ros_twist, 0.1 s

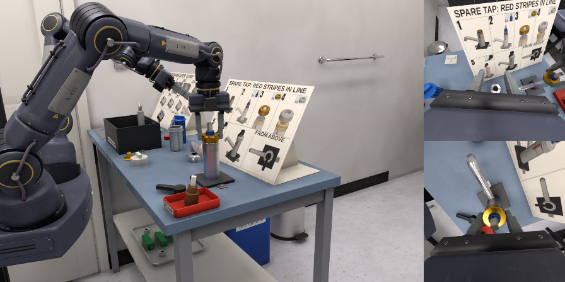R 537 -77 140, 0 0 -100, 99 -10 0, 49. L 516 147 229, 76 -9 -64, -11 -99 0, 44. Base. Camera 321 -995 377, 23 94 -26, 97 -24 -4

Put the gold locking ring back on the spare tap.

right_twist: {linear: {x: -0.002, y: -0.006, z: -0.001}, angular: {x: 0.00, y: 0.00, z: 0.00}}
right_gripper: {position: 0.040}
left_twist: {linear: {x: 0.000, y: 0.000, z: 0.000}, angular: {x: 0.00, y: 0.00, z: 0.00}}
left_gripper: {position: 0.044}
cmd_vel: {linear: {x: 0.000, y: 0.000}, angular: {z: 0.00}}
